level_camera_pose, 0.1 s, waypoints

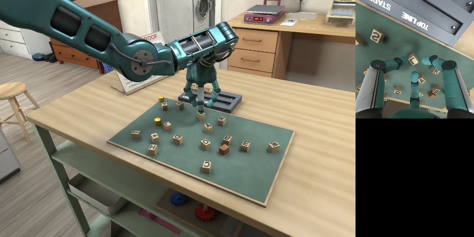R 53 434 730, 0 100 0, 79 0 -61, 38, tips 0 -27 152, 23 13 152, -24 14 152. Base. Camera 494, -3 55 83, 100 6 0
R513609432500600500579500439038t500500500i500500500m500500500 B500500500

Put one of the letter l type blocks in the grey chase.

R513609432500600500582500443038i499500500m501500500
